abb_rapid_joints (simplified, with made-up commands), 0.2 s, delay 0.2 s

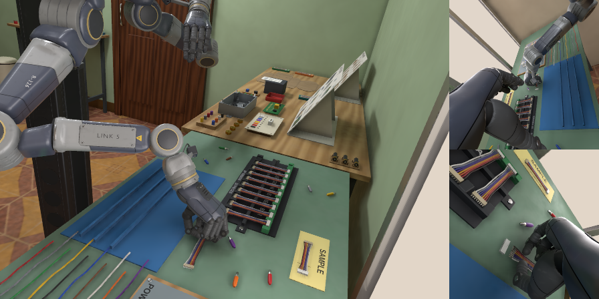R joints 93 49 -109 106 15 -61 37, 433 -362 0, -3 -20 -98, 99 -16 0, 3, tips 18 33 107, 19 58 107, 7 45 63, -10 43 57, -22 41 52. L joints 40 67 -48 131 95 -84 4, 289 22 317, 4 -25 -97, -17 95 -26, 96, tips 15 12 123, 21 -106 124, 4 -106 125, -13 -107 122, -28 -104 102. Torso joints 582. Base. Camera 487 -895 490, -6 90 -44, 98 12 12
T_ROB_R: MoveAbsJ [92.7,49.4,-109.5,105.9,14.5,-61.4,36.5], v10, fine, tool0;
T_ROB_R: g_MoveTo 3.3;
T_ROB_R: Set_thumb [18.1,32.9,106.9];
T_ROB_R: Set_index [18.7,57.8,107.4];
T_ROB_R: Set_middle [6.8,44.6,63.4];
T_ROB_R: Set_ring [-10.1,42.5,57.0];
T_ROB_R: Set_little [-22.1,41.5,51.7];
T_ROB_L: MoveAbsJ [40.1,67.3,-47.6,130.7,95.1,-84.5,3.9], v10, fine, tool0;
T_ROB_L: g_MoveTo 96.0;
T_ROB_L: Set_thumb [15.1,12.0,123.1];
T_ROB_L: Set_index [21.1,-105.7,124.2];
T_ROB_L: Set_middle [4.0,-106.2,125.3];
T_ROB_L: Set_ring [-12.5,-106.9,121.5];
T_ROB_L: Set_little [-28.1,-104.4,102.2];
Set_torso [581.6];
Set_base [0.0,0.0,0.0];

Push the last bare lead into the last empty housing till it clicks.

T_ROB_R: MoveAbsJ [98.0,51.6,-109.4,104.3,27.5,-51.3,31.6], v150, fine, tool0;
T_ROB_R: g_MoveTo 0.0;
T_ROB_R: Set_thumb [18.1,38.0,103.9];
T_ROB_R: Set_index [18.7,53.5,105.0];
T_ROB_R: Set_middle [6.7,44.6,63.3];
T_ROB_R: Set_ring [-10.2,42.6,56.9];
T_ROB_R: Set_little [-21.0,41.5,51.9];
